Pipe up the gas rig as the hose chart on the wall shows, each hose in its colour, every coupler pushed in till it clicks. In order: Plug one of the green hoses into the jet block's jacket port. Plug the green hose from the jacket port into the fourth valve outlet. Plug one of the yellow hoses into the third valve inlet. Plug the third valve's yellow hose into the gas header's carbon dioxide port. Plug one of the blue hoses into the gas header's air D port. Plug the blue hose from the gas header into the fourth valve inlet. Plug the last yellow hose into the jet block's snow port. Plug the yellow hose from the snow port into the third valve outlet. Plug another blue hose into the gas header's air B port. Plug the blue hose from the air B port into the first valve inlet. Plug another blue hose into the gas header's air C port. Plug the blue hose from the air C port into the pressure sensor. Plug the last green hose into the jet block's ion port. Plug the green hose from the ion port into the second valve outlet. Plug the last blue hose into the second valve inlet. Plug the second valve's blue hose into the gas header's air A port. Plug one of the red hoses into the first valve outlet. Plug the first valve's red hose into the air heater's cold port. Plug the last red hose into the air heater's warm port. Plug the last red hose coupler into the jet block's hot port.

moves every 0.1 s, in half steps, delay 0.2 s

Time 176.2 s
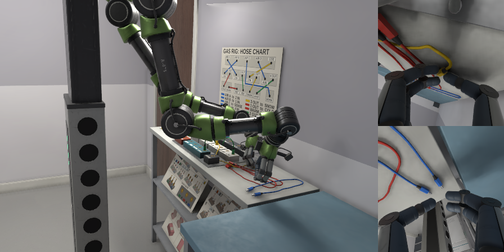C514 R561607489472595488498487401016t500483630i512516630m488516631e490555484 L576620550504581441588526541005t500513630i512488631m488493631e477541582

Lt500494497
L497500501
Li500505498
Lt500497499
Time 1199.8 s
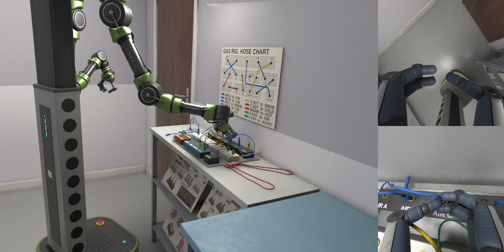C514 R556609624551573547558511419000t500493628i512508630m488498628e455549592 L362570743484594530594524477016t500517630i512484631m488484630e332556658

Rt500517487i500485491m500492494
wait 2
R499502497t500515488i500486492m500495495
R497498501t500506495i500494496m500504499
R497496501t500494501i500504500m500514503
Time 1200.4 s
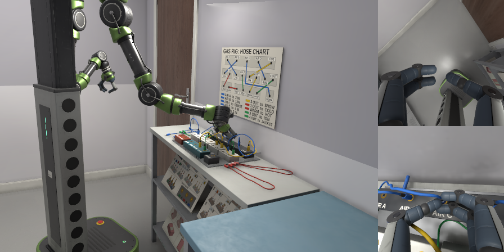C514 R556609624550573547558511419000t500493628i512508630m488498627e455549592 L362570743484594530594524477016t500517630i512484631m488484630e332556659

R496496498t500490502i500508501m500517503
R492492494t500489502i500508501m500514503
R483488489
R475480483t500498501i500502500
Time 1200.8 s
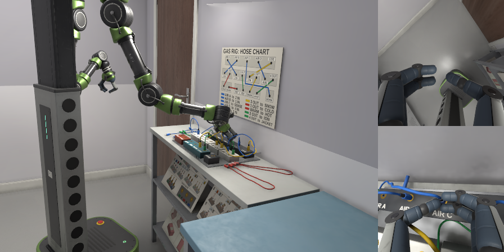C514 R556609624550573546558511419008t500487628i512513630m488511630e454550592 L363570742483594531594524477016t500517630i512484631m488484630e332556658

R471470478
R472450484499498497500
R475432492496496494500
R467410503495492488500
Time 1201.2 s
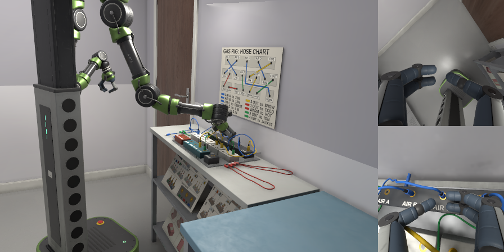C514 R553606622551573546558511419016t500482630i512516630m488516630e451551592 L363570743483594531594524477016t500517630i512484631m488484630e332556658

R454394510491488482500
R441384515488484476500
R430382518486480470500
R425386524484474465500
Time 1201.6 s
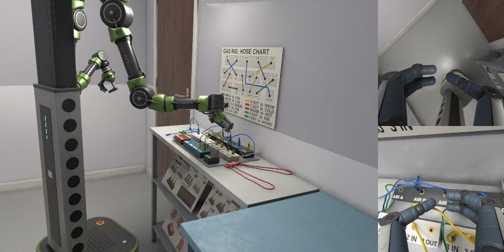C514 R547591622554571546562504421016t500483630i512516630m488516630e441554593 L363570742483594531594524477016t500517630i512484631m488484630e332556658

R422396534481468459500
R425412545479464453500
R431430552478462451500
R438448560479458449500
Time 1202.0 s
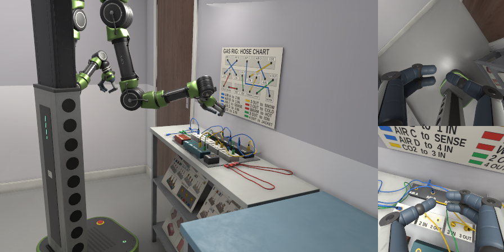C514 R537575625560565547570486430016t500483630i512516630m488516630e432556594 L363570743483594531594524477016t500517630i512484631m488484630e332556658

R445460564478456451500
R449470564480456452500
R454476564480456452500
R458480564480454452500
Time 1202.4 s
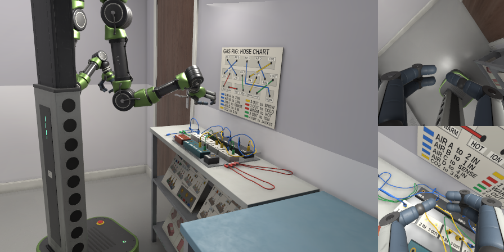C514 R526564636565553554576454453016t500483630i512516630m488516630e421557596 L363570743483594531594524477016t500517630i512484631m488484630e332556659

R460484565480454452500
R462488566479452453500
R464492567481452454500
R465494568481452454500
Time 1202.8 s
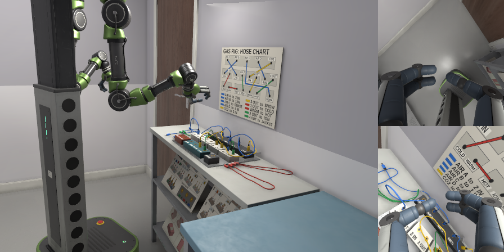C514 R520561646564543564570433475016t500483630i512516630m488516630e417557596 L363570743483594531594524477016t500517630i512484631m488484630e332556659

R467496569480452456500
R467498569480450456500
R470498568480450456500
R472500569480450456500
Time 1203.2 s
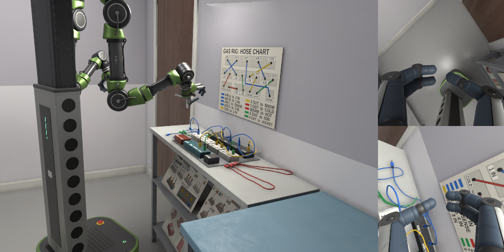C514 R514560658555535576553415501016t500483630i512516630m488516630e416557595 L363570743483594531594524477016t500517630i512484631m488484630e332556659

R473502567480450456500
R473504567481448459500
R474506565481448459500
R476508564481448459500
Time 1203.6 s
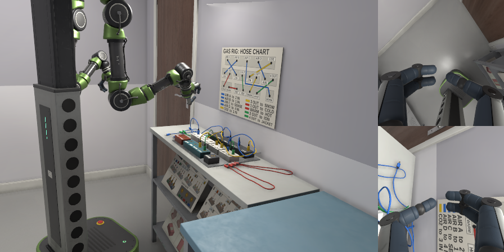C514 R509560671538533586523406526016t500483630i512516630m488516630e418557596 L363570743483594531594524477016t500517630i512484631m488484630e332556659

R476512564481448459500
R478514565481448459500
R481518564479448458500
R482522562478448460500
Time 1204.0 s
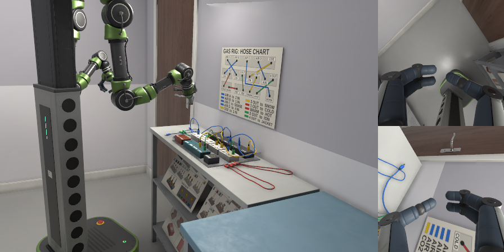C514 R505561680522536591495407537016t500483630i512516630m488516630e422557598 L363570743483594531594524477016t500517630i512484631m488484630e332556658

R483526563478450460500
R484532562480450460500
R486540563480448460500
R491552561478448460500
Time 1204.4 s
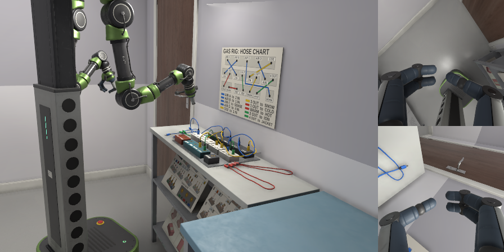C514 R501566693502545589459419542016t500483630i512516630m488516630e428556604 L363570743483594531594524477016t500517630i512484631m488484630e332556658

R496566561478448460500
R502584557478450460500
R509602554480452460500
R512616547481454463500
